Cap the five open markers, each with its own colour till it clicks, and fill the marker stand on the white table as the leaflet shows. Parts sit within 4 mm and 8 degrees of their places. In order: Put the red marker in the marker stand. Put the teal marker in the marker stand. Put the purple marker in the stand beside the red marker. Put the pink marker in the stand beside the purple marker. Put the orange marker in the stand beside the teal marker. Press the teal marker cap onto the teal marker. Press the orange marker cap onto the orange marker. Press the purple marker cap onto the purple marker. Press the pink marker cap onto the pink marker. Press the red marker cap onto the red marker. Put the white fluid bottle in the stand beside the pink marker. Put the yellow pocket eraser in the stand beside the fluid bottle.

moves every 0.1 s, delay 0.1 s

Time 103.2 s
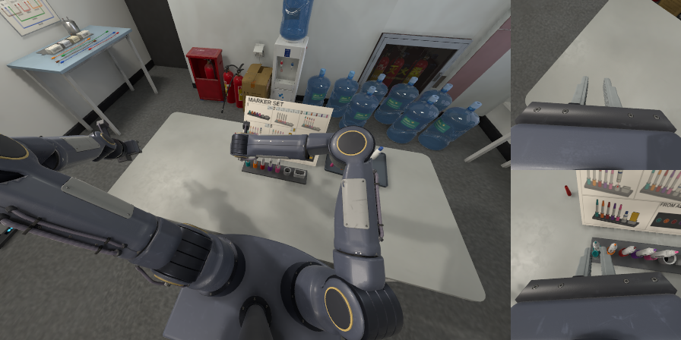C556 R490651378502582557600500497014e560578320 L373639367480579558594500533026e411542278 E514556

hold
hold
R501499506
R501499512
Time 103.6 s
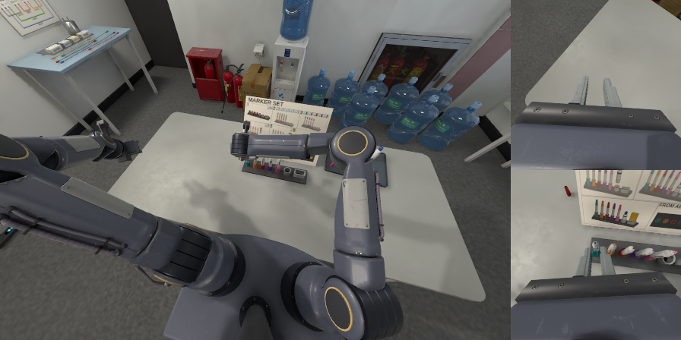C556 R491650378502582557600500497014e560578320 L373639367480579558594500533026e411542279 E514556

R500501514
R500502512
R501503508500499500500
R501505504
